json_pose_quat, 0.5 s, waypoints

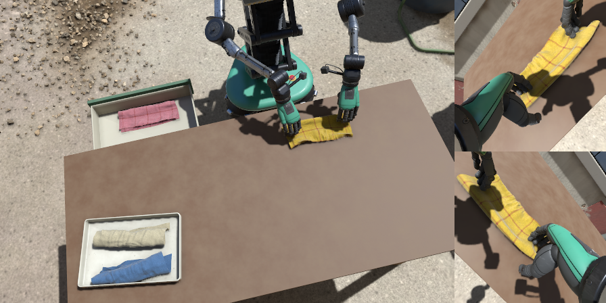R 673 -91 827, -8 -3 -100, 96 28 -8, 60, tips 15 9 125, 21 84 126, 4 84 125, -12 85 122, -28 87 109. L 666 120 826, -8 2 -100, -96 27 9, 60, tips 15 -9 124, 21 -84 125, 4 -84 125, -12 -85 122, -28 -87 109. Base. Camera 1357 -395 2154, -42 2 -91, 20 98 -7
{"right": {"position": [0.673, -0.091, 0.827], "rotation": [0.024, -0.598, -0.800, 0.034], "gripper": 0.060, "thumb": [0.015, 0.009, 0.125], "index": [0.021, 0.084, 0.126], "middle": [0.004, 0.084, 0.125], "ring": [-0.012, 0.085, 0.122], "little": [-0.028, 0.087, 0.109]}, "left": {"position": [0.666, 0.120, 0.826], "rotation": [0.026, 0.601, -0.798, -0.034], "gripper": 0.060, "thumb": [0.015, -0.009, 0.124], "index": [0.021, -0.084, 0.125], "middle": [0.004, -0.084, 0.125], "ring": [-0.012, -0.085, 0.122], "little": [-0.028, -0.087, 0.109]}, "base": [0.000, 0.000, 0.000]}

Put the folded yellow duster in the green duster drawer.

{"right": {"position": [0.673, -0.091, 0.821]}, "left": {"position": [0.665, 0.119, 0.822]}}
